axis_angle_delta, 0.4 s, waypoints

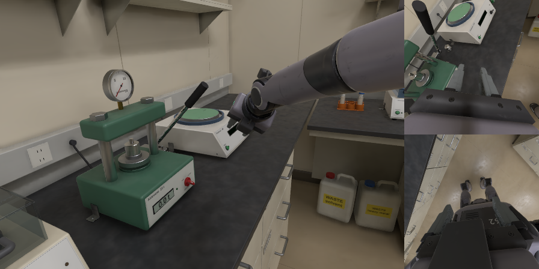R 277 32 1229, 0 0 -100, 0 -100 0, 94. L 347 499 1054, 81 -4 -59, -40 -78 -49, 36. Camera -236 761 1274, 90 -25 -35, -28 -96 -6

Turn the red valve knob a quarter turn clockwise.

right position: 0.0 0.0 0.0
left position: 1.0 3.4 -5.1; rotation: -0.72 -0.30 0.62 42.0
